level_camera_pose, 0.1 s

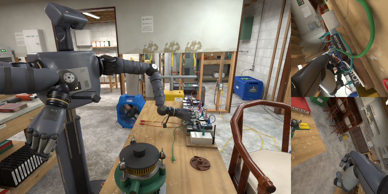R -283 280 381, -33 94 -7, 22 0 -98, 7, tips 18 31 107, 18 64 108, 7 43 74, -10 40 66, -21 39 60. L 311 450 970, 83 25 50, -52 3 85, 0, tips 16 -35 106, 20 -56 108, 7 -45 63, -10 -43 56, -22 -42 51. Base. Camera 532, -1 30 96, 100 3 0
R429570345467594493522500402007t500500500i500500500m500500500r500500500l500500500 L578612492583525550448503585000t500500500i500500500m500500500r500500500l500500500 B500500500

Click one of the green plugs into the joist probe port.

R430570345t500499500l501500499 L578613493583525550448503585000t505478486i504522484m500501501r500500501l501501500
